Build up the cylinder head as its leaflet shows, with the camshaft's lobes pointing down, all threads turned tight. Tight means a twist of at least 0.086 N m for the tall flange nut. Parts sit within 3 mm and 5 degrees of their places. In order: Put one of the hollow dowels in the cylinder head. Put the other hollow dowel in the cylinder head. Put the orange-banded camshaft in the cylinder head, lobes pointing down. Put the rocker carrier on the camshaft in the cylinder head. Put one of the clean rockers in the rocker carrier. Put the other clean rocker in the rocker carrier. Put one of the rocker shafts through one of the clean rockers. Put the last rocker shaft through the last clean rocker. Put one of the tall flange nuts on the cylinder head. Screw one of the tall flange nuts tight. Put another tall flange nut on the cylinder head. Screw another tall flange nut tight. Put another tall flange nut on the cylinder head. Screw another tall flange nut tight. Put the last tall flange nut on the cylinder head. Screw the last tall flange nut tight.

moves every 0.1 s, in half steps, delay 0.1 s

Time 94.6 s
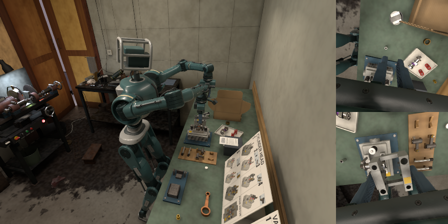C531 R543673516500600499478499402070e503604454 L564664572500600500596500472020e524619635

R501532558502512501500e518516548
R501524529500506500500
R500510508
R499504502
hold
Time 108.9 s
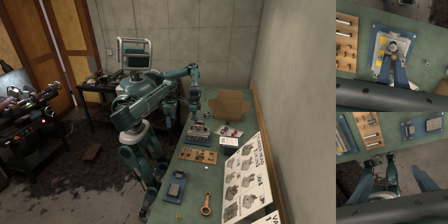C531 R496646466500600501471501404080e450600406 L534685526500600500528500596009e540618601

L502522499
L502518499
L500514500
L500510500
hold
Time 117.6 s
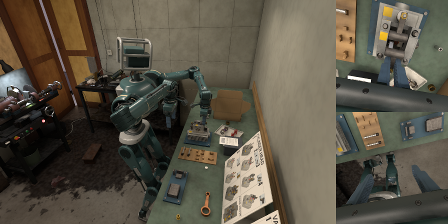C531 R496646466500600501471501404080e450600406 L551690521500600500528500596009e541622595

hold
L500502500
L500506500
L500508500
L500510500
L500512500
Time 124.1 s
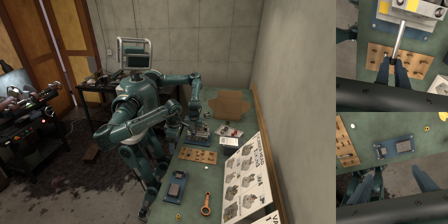C531 R500654423500600501471501404080e431619399 L530694496500600500596500472012e540626569

L501500502
hold
hold
hold
L499500502
L501498504
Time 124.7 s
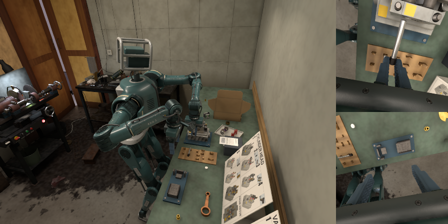C531 R500654423500600501471501404080e431619399 L531694496500600500596500472012e540626570

L502498507
L504500509
L504500509
L502500509
hold
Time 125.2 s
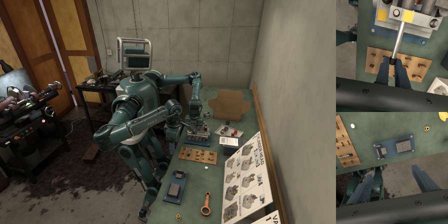C531 R500654423500600501471501404080e431619399 L531694499500600500596500472012e541626572

hold
hold
L502500507
L505500514
L506500522
L509500529
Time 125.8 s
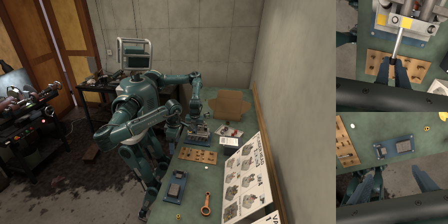C531 R500654423500600501471501404080e431619399 L532694502500600500596500472012e541626575

L510500534
L510500534
L510500532
L507500527
L506498522
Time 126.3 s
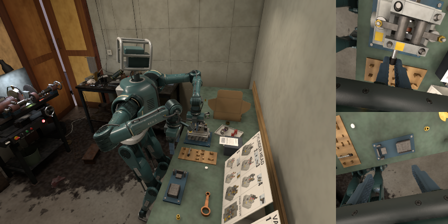C531 R500654423500600501471501404080e431619399 L535694510500600500596500472012e542626584

L506498518
L505500514
L503500511
hold
hold
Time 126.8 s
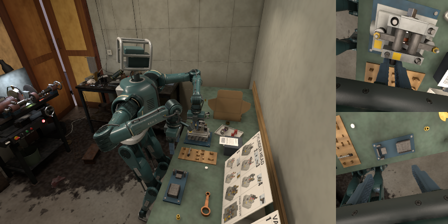C531 R500654423500600501471501404080e431619399 L536694514500600500596500471012e542626588

hold
L501500502500498500510
L501500502501500498507
Le500494500
L500500500500500500500
hold
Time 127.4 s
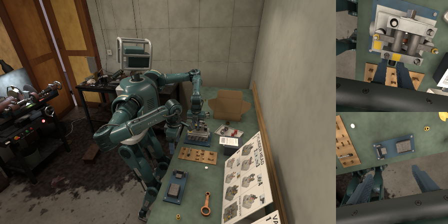C531 R500654423500600501471501404080e431618399 L536694514500600500596500472019e542625588

hold
L498488499
L498466499
L500458500
L499466498
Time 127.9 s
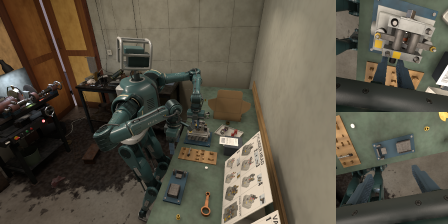C531 R500654423500600501471501404080e431618399 L536690514500600500596500472019e542622588

L495484486
L488504468e499498465
L478520442500500500511e497504439
L468532417e492514411
L459540396
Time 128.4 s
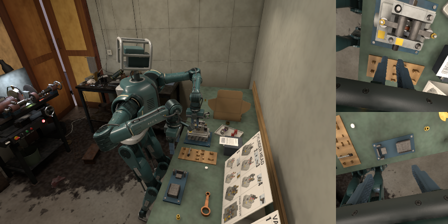C531 R500654423500600501471501404080e431619399 L532689504500600500596500472019e541623575

L454542384
L457546389
L462546403
L471550428e463534428
L485558457e474532458
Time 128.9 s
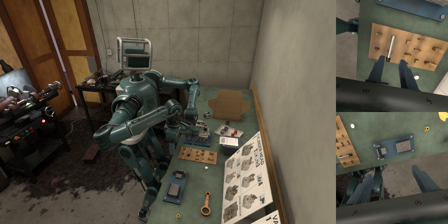C531 R500654423500600501471501404080e431619399 L521702476500600501596500472030e532633547

L494550478e485528479
L498524491e494514492
L501504498
hold
hold
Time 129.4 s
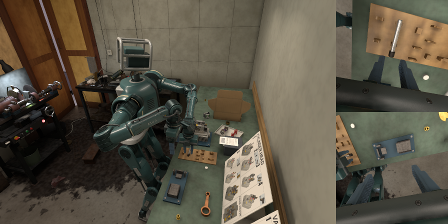C531 R500654423500600501471501404080e431619399 L520710471501600500596500472030e530636544

L499506502
L498514501499500502500
L498526501
L500534500
L500530500
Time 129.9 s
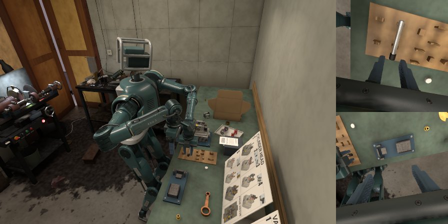C531 R500654423500600501471501404080e431619399 L519715472500600500596500472030e529640544

L498522499
hold
L500502500
hold
hold
L500500500500502500470
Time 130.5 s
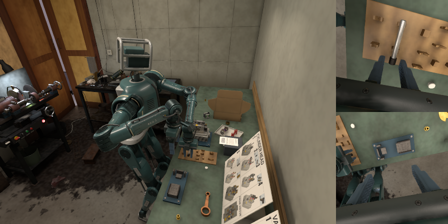C531 R500654423500600501471501404080e431619399 L519718472500600500596500472030e529641544

hold
hold
hold
hold
hold
L500496500
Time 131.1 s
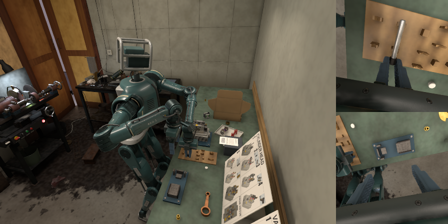C531 R500654423500600501471501404080e431619399 L519718472500600500596500471013e529642544

L501476502
L508450508e512466516
L524426527e524450533
L542416546e534446552
L558428561e535458569
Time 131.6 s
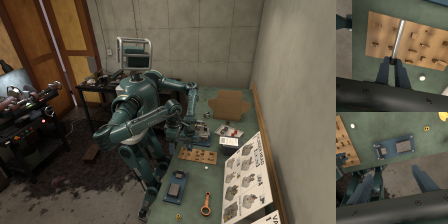C531 R500654423500600501471501404080e431619399 L524703477500600500596500471012e534632551

L565448569e533470579
L553470564500502500500e524478564
L537482549
L522490535
L510498523
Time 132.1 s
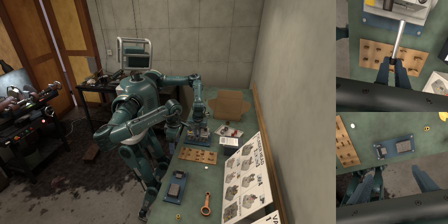C531 R500654423500600501471501404080e431618399 L537694493500600499595500470012e540627567

L505500512
L501500504
hold
hold
L503500503
L503500505502498499500
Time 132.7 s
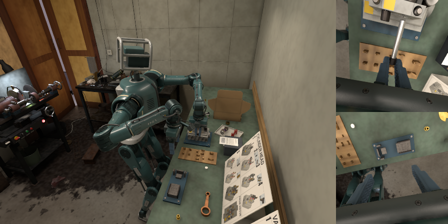C531 R500654423500600501471501404080e431618399 L537694494500600500595500470012e540626569

L504500509
L503500511
L503500511
L502500507
hold
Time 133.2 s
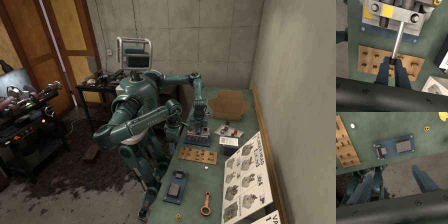C531 R500654423500600501471501404080e431618399 L538694497500600501596500471012e540626571

L499500502
hold
hold
L501500504
L503500513
L506498522
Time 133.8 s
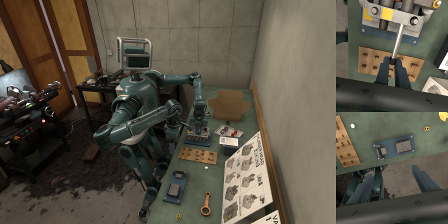C531 R500654423500600501471501404080e431618399 L538694498500600501596500471012e541626573

L511498530
L512500534
L510500534
L508500531
L507500527e502494525
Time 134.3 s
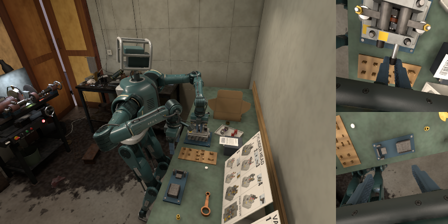C531 R500654423500600501471501404080e431618399 L541694507500600500596500471012e542626581

L507500520e501494521
L506500516e500496515
L505500514e500498515
L503500511e500496508
Le500500506
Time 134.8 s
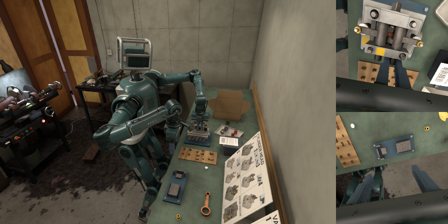C531 R500654423500600501471501404080e431618399 L543694512500600501596500471012e542625586

L501500504
hold
hold
hold
L501500504502500501510
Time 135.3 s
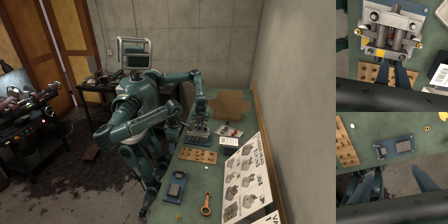C531 R500654423500600501471501404080e431618399 L543694512500600500596500471012e542625586

L501500504502500501507
hold
hold
L501500498
hold
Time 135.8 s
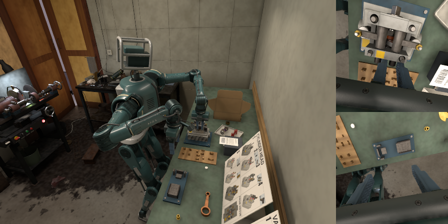C531 R500654423500600501471501404080e431618399 L543694512500600501596500471019e542625586

L500482500
L500452500
L501422504500498500500
L502400515500494500500e491446518
L507402535500486500500
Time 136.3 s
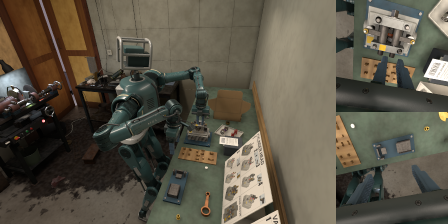C531 R500654423500600501471501404080e431618399 L543679513500600501596500473019e541617588

L513422561500476500500
L522452591500466500516
L528480615500454500500e476490607
L530494628500448500500
L530500630499448502500
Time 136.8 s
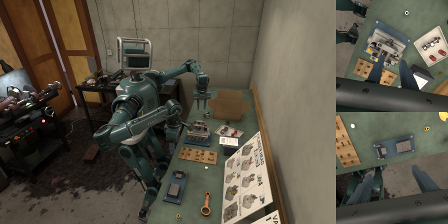C531 R500654423500600501471501404080e431619399 L550666544500600500599500514035e534612614

L532502630500448500500
L532502630502448501500
L530500628502450501500e440516587
L532500630500448500500e436516578
L532500629500448500500e436522570
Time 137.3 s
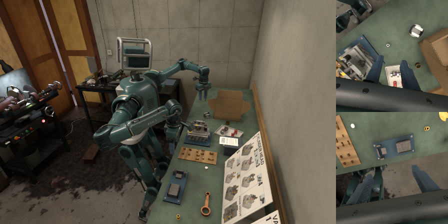C531 R500654423500600501471501404080e431619399 L557666576500600500583500556035e518618641

L532500630502448501500e439522558
L532500629502448501500
L532504629500450500500
L532516630500448500500
L532536630502448501500
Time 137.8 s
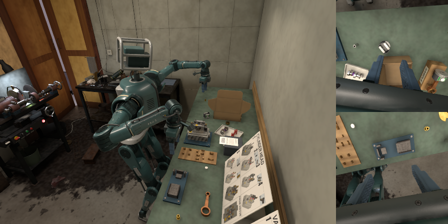C531 R500654423500600501471501404080e431618399 L566668613499600499545501589035e503625653

L534562629502448499500
L534586629501448498500
L534602629500448500500
L536612630500448500500
L534612621501452498500e529510485
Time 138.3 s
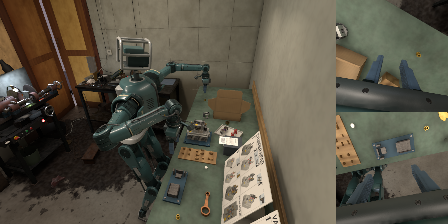C531 R500654423500600501471501404080e431618399 L574692649499600499496501600035e499630655

L528604605502458499500e541512478
L523588578502470499500e549518472
L518566548501480498500e540518473
L510540523501490498500
L506518508
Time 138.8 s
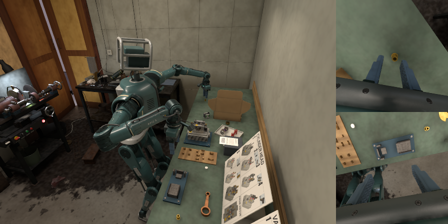C531 R500654423500600501471501404080e431619399 L578713669500600500470500596035e509634649

L502506499
hold
hold
hold
L503502505
